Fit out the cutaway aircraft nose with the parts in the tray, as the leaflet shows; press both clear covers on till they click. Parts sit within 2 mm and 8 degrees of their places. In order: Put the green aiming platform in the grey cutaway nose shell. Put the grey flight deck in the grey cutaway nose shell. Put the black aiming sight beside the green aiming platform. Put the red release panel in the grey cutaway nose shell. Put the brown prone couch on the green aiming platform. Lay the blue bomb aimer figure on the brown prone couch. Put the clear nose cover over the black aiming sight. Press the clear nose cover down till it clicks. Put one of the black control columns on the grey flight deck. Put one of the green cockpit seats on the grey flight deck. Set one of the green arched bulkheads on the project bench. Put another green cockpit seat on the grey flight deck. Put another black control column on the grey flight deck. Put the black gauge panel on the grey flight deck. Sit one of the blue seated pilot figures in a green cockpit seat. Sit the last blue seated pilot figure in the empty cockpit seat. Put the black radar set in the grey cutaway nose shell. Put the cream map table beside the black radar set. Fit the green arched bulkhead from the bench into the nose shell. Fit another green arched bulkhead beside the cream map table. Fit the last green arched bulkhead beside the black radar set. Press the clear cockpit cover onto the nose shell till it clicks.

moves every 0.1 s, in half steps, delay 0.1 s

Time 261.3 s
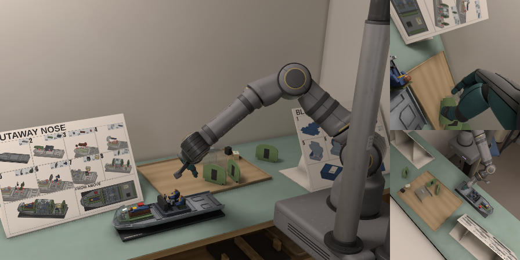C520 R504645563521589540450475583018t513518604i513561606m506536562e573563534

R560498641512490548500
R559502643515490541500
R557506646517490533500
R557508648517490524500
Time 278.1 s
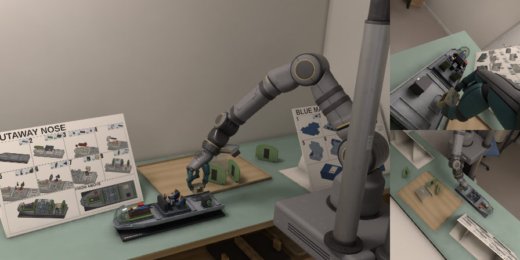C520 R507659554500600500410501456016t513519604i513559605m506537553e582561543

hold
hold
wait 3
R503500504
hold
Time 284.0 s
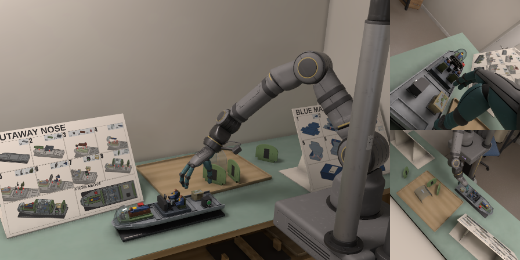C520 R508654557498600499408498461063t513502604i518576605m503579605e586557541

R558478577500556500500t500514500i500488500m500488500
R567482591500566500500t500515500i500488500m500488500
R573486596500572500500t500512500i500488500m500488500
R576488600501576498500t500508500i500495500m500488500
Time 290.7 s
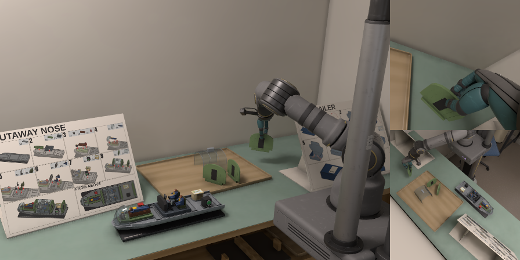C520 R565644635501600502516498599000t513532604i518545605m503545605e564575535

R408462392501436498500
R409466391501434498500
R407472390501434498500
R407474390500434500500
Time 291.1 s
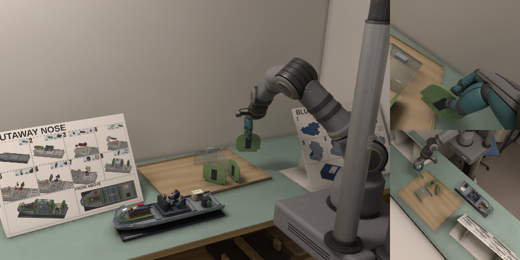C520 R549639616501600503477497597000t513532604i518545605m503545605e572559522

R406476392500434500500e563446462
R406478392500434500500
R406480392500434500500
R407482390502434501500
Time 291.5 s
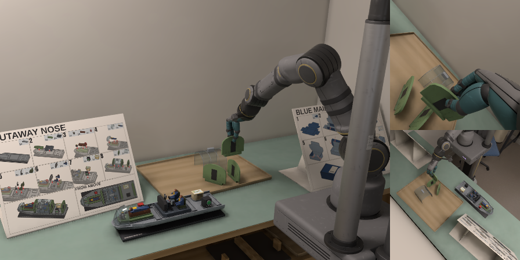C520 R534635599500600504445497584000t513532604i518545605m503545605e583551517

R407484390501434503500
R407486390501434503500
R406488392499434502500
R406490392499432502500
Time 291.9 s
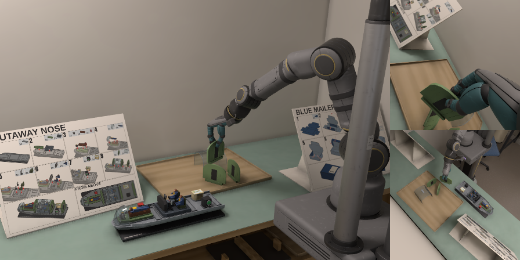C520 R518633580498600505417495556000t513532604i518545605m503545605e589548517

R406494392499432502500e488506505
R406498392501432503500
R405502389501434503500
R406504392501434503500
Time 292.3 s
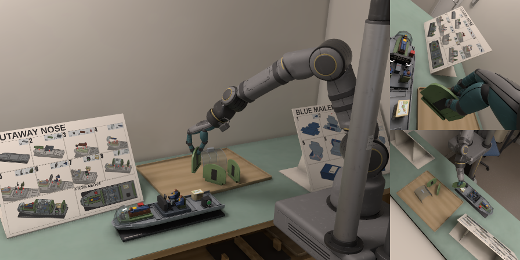C520 R501633561495600504402495519000t513532604i518545605m503545605e586549518

R406510392499434502500
R408516392499434502500
R412526399498438504500
R421534408498442504500e433552505
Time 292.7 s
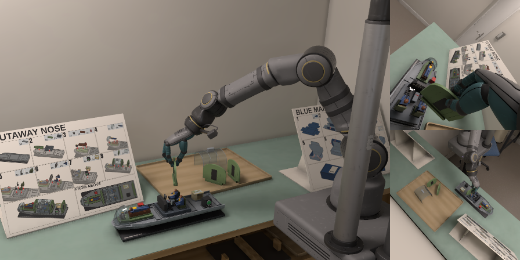C520 R483636540493600502403494476000t513532604i518545605m503545605e577555519

R436544426498454504500
R453550446499466502500
R473558469499480502500
R489558486
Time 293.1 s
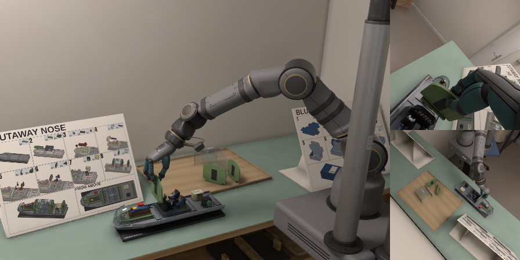C520 R475645530492600500410493457000t513532604i518545605m503545605e567563520

R497552496
R500538500
R502522501
hold
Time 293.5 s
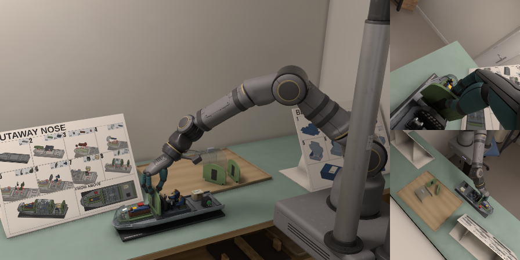C520 R475651530492600500410493456000t513532604i518545605m503545605e565567522

hold
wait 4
R501498503
Rt501515494i498488495m501493497
hold
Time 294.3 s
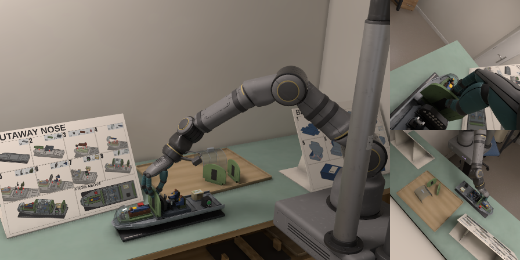C520 R475651530492600500410492457000t512532604i516545605m503545605e565567522

hold
R504502502498494499500
R505506503498488499500
R505508504498488499500
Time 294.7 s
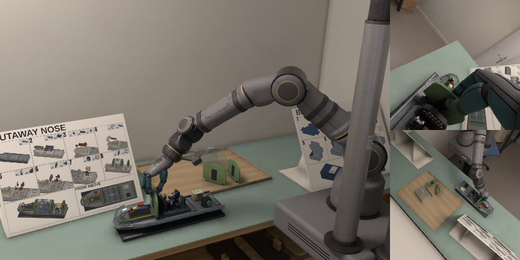C520 R475652530492600499411493454000t512532604i514545605m503544605e565567523

R501506503
R499504502
R499504502
R501506503
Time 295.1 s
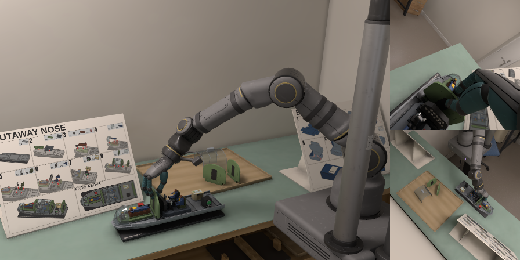C520 R475653530492600499413492451000t512532604i514545605m503544605e564569524

R501508503t500515494i502488495m501496498
R501508503
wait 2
R501504503
R502498501
R502496501500496500500
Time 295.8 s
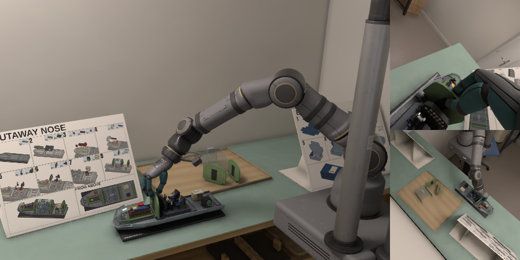C520 R475653530492600499413492451000t513532604i516545605m504544605e564569524

R504492502500490500500
R504492502499484502500
R504494502499482502500
R502498501497484501500
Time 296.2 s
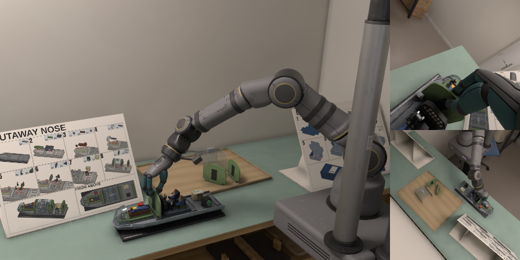C520 R475652530492600498417492444000t512532604i516545605m504544605e564569525

hold
R502498501500494500500
R502498501
hold
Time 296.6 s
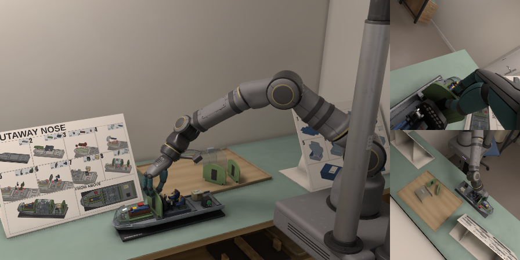C520 R475652530492600497420492441000t512532604i516545605m504544605e563570526

hold
hold
R502500501500510500500
R503500499497518501500
R503502499
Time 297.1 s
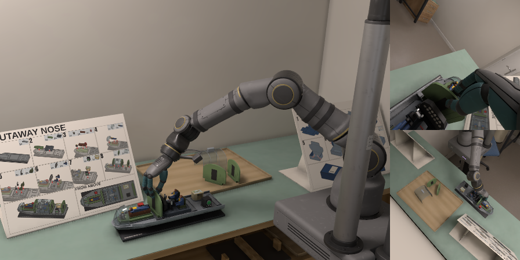C520 R475652530492600497416491446000t512532604i516545605m504544605e563570525

R502502501499510502500
R501504503
R499504502
R499506502
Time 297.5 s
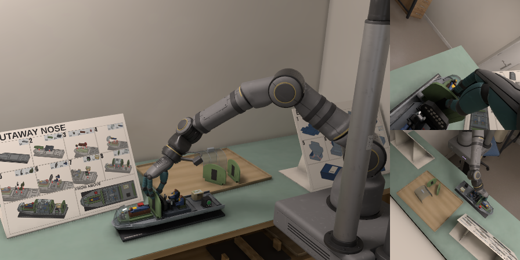C520 R475653530491600498415491448000t512532604i516545605m504544605e564569525

R501506503
R501504503
hold
hold
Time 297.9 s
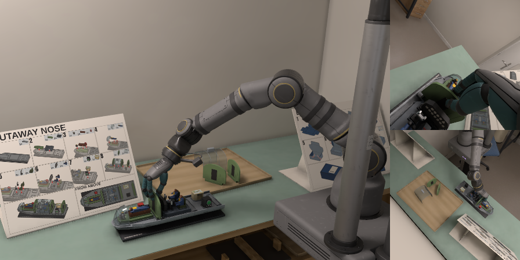C520 R475654530491600498415491448000t512532604i516545605m504544605e563570525

Rt499511496i500490496m500496498
Rt500504499i500497499m500499500
Rt500499500i500501500m500501500
Rt500499500i500501500m500501500
Rt500498500i500502500m500502500
Rt500498500i500502500m500503500
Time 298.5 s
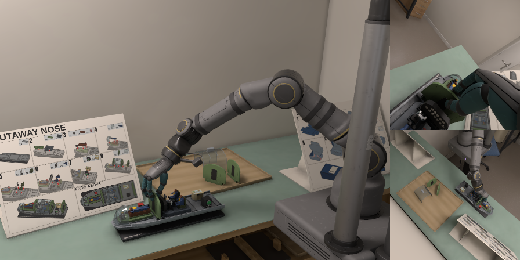C520 R475654530491600498415491448004t512530604i516547606m503546605e563570525

Rt500494500i500507500m500507500
Rm500507500
Rt500497500i501505500
Rt500499500
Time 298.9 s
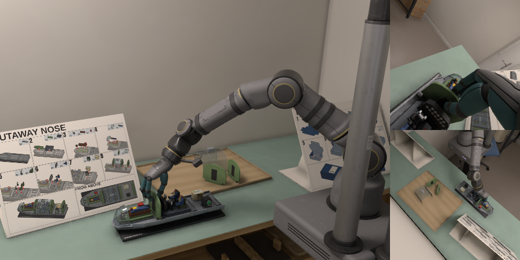C520 R475654530491600498415491448015t512525604i516553605m503553605e563570526

Ri501501500
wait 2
R502498501
R502496501
R502488501
R502480501
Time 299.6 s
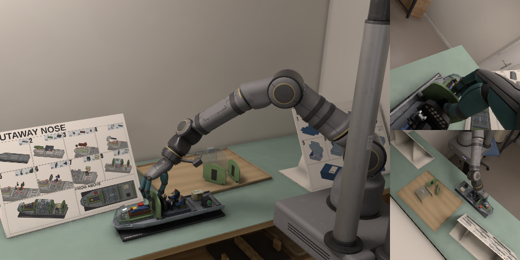C520 R475653530491600498415491448017t512525604i517554605m503554605e564569525

R503466504
R506456505
R517458520501500498500
R532468536499502497500
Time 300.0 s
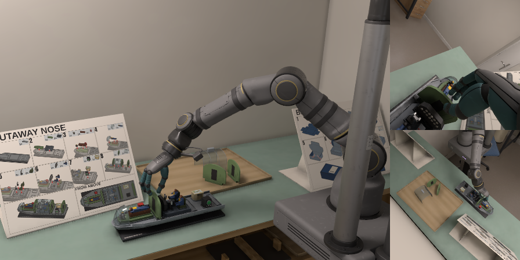C520 R476647531491600498415491448017t512525604i517554605m503554605e566566525

R551482560e524476510
R566488579499504497500e530474517
R580494595502506496500
R591498605502506496500
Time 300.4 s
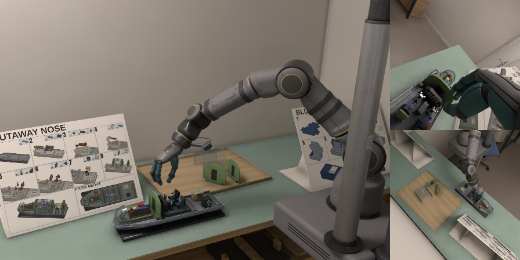C520 R485645543493600498414492450017t512525604i517554605m503554605e571562527

R598502613502506496500
R599502616500506496500
R601504616500506496500
R599506616500508496500
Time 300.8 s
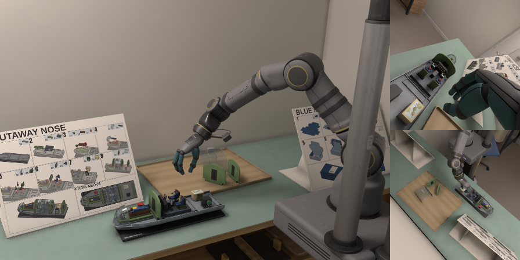C520 R502645562495600499412495453017t512525604i517554605m503554605e577559534

R599510616502506496500e520506537
R599512616501508494500
R599514616501506494500
R598514613500506496500
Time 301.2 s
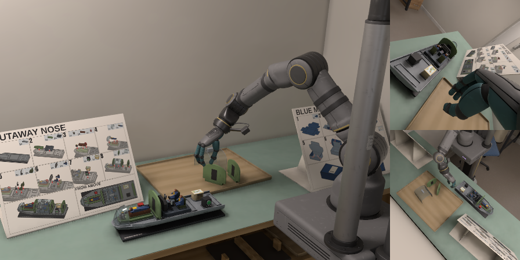C520 R521648585498600499409498458017t512525604i517554605m503554605e580561541

R594516608502506496500
R587516600502506496500
R572516584
R559518567501504498500
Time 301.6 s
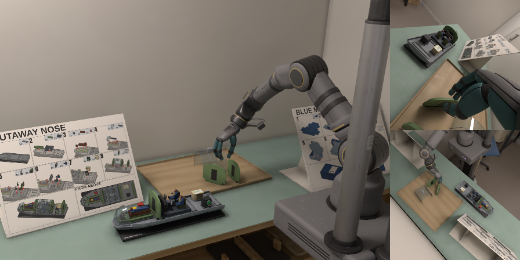C520 R536651601499600500408499460017t512525604i517554605m503554605e584565550

R539516544
R524514528501502498500
R512508512
hold
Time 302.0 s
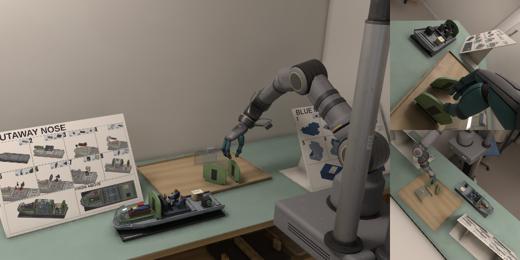C520 R540653606500600500408500461017t512525604i517554605m503554605e585568554

hold
R502500501
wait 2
R503506504500502500500
R503514504
R505528504
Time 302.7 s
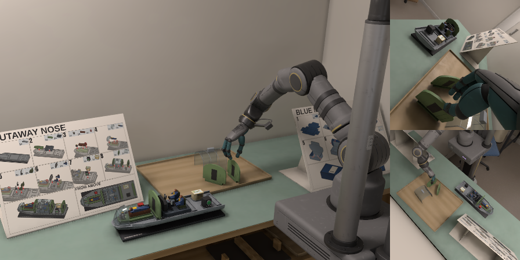C520 R540654606500600500408500462017t512525604i517554605m503554605e585569554

R504538502e488518510
R502536501
R500530500t500502501i500497500m500497500
R500516500t500504501i500494500m500495500
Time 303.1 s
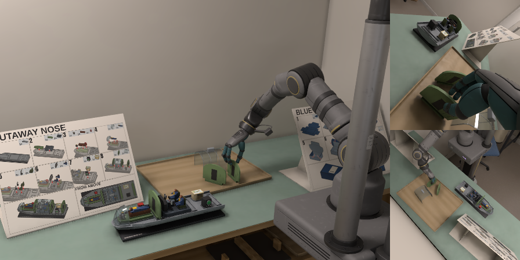C520 R540660607500600500407500462016t512525604i517554606m503553605e583572556

R502510501t500504500m500495500
Rt500506500i500494500m500495500
Rt500506500i500494500m500495500
Ri500494500m500495500
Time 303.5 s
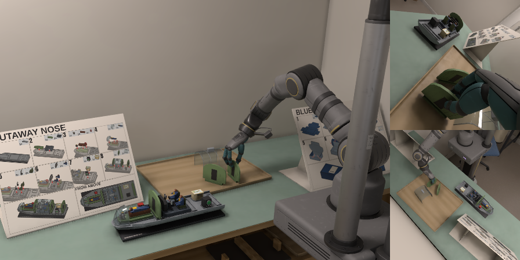C520 R540661607500600500407500462003t512531605i517546606m503547606e583572556

R500498500m500495500
Rt501508497i500495497m500498498
Rt502515494i499492496m500497497
R502494501t502520492i499489495m500496497
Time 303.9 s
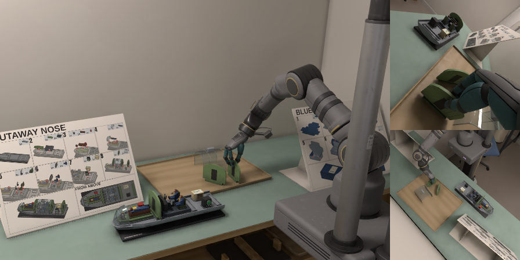C520 R540661607500600500407500462000t512532605i517545606m503546605e583572556

R502488501t502518492i499489495
R502476501t502517493i500487495m501494498
R500470500m501494497
R500470500
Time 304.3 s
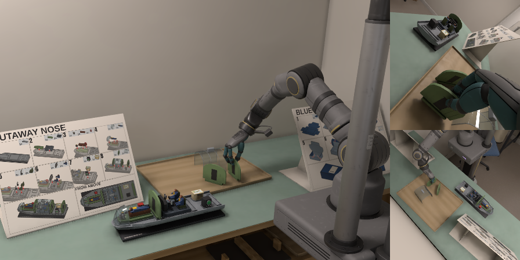C520 R540658607500600500407500462000t512533604i520544606m503546606e583571555

R500476500
hold
hold
hold
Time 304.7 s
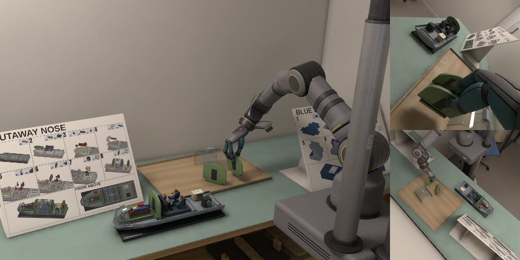C520 R540655607500600500407500462000t512533604i521544606m504546605e584570555

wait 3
R501500498
Rt503517493m500493496
hold
hold
R502490501
R501478498
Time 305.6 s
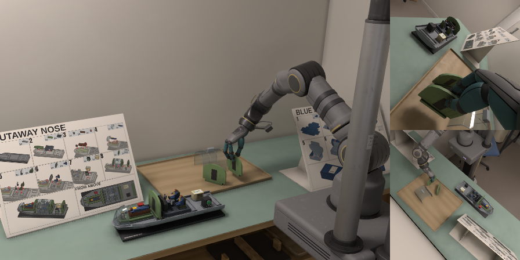C520 R540655606500600500407500462000t513532604i520543605m503546605e584569555

R495458491
R488444479499500502500
R473432455t504518493i496488494
R459428433498500504500
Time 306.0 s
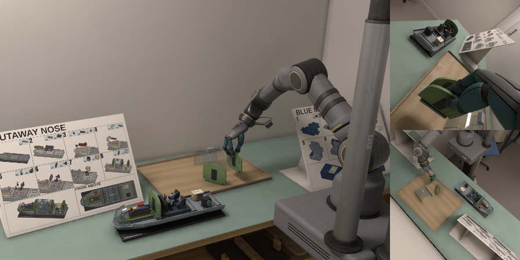C520 R539648604500600500407500462000t513532604i520543605m503546605e585564551

R441434407
R430446388498500504500
R423464375498500504500i499488495m501495498
R421478370497500505500e505464431
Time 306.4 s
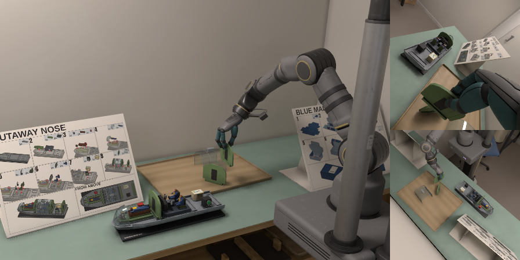C520 R529638588498600500407498462000t513532605i517544605m503545604e587555539

R421492370499500506500e501474438
R421502370499500506500
R422516373
R425526376497500505500
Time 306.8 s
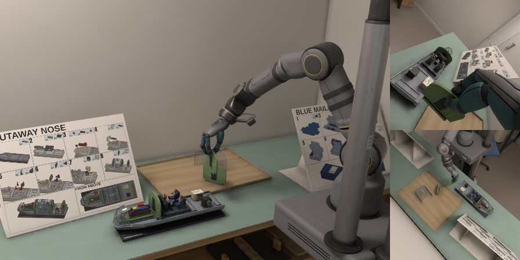C520 R513637563495600500408495462000t513533604i517545606m504545605e587551529

R433538391
R444546410
R460552436499500502500
R474552458
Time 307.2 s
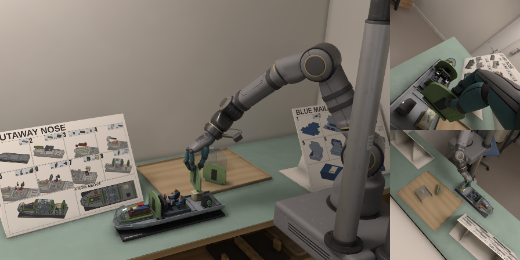C520 R502645546493600498408493462000t513533604i517545606m504545605e582553526

R490544480501500503500
R497532492t502517493
R502518501
hold
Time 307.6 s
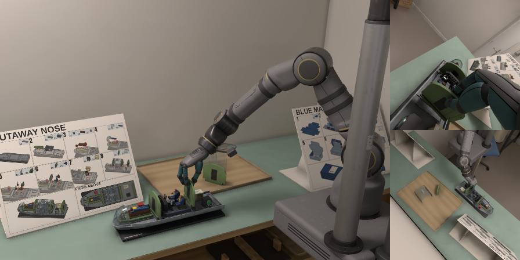C520 R501651543492600499408492462000t513533604i517545606m504545605e579555528

hold
hold
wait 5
R501500503498494499500
R503500504495486497500
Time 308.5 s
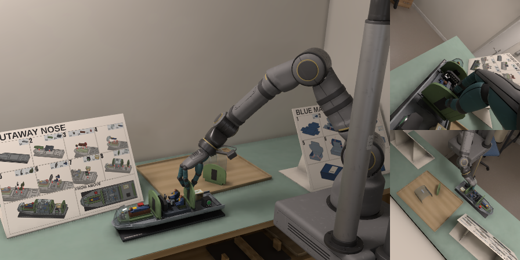C520 R501651543492600499408492462000t513533604i517545606m504545605e579555528

R502502505494480495500
R504504506494480495500
R503506504
R503506504
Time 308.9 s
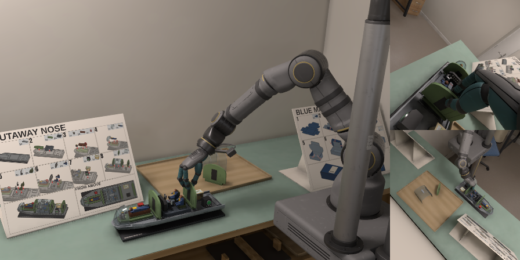C520 R501652544495600495412493452000t513533604i517545606m504545605e577558530

R501506503500498500500
R499506502
R499506502
R499506502
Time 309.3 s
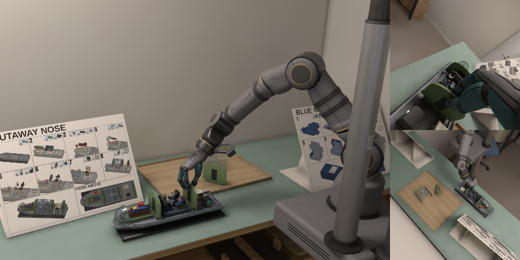C520 R501654544496600495413494452000t513533604i517545606m504545605e576559530

Rt501517493
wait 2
Rt501509497i500493497m500498499
Rt501500500i500499500m500499500
Rt500499500i500501500m500501500
Rt500499500i500502500m500502500
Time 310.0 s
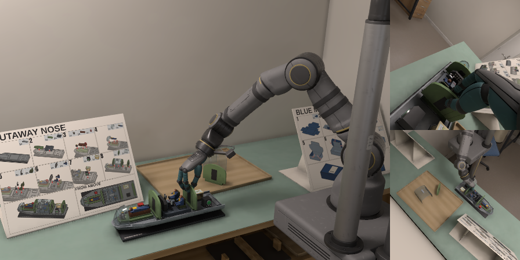C520 R501654544495600495413493452002t513531605i517546606m504546605e576559531

Rt500498500i500502500m500503500
Rt500498500i500503500m500503500
R502498501t500493499i500508499m500506500
Rt500495500i500507499
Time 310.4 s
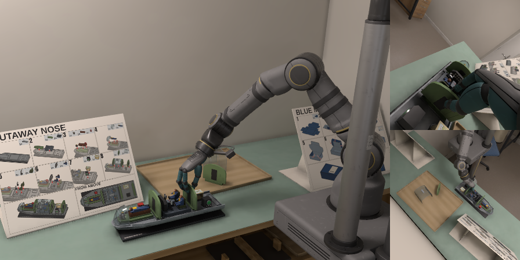C520 R501654544495600495413494452007t513529605i517549606m504549605e576559531

Ri501505500m500504500
Ri501501500
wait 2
R502498501
hold
R502494501
R502486501
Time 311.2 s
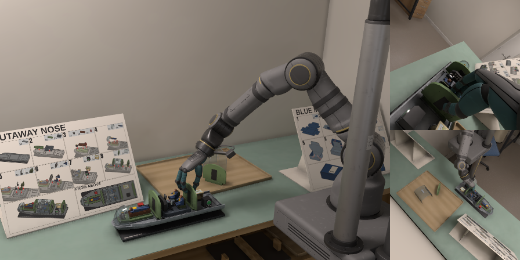C520 R501654544495600495413493452017t513525605i518554605m504554605e576559531

R502472501
R503460504
R505456512500496500500
R512464530500492500500e506494496
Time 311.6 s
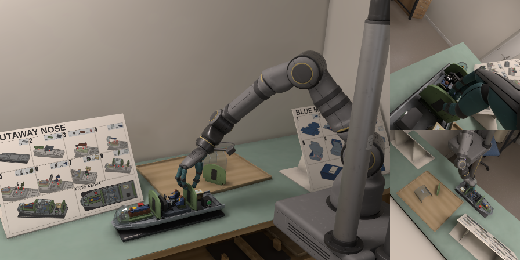C520 R501649544495600495413493452017t513525605i518554605m504554605e578557529

R521476553501486498500
R530490575501480498500
R539498597504474497500
R547506617504468497500
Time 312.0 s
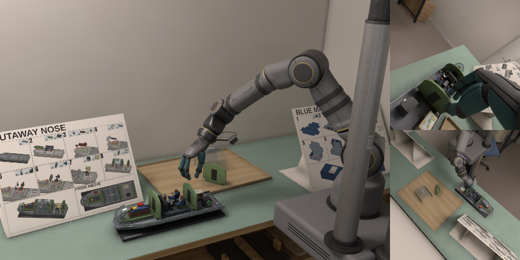C520 R505645555497600495418495442017t513525605i518554605m504554605e577559533

R553512628504464497500
R554518636504462497500
R553520633505464498500
R550522625505466498500
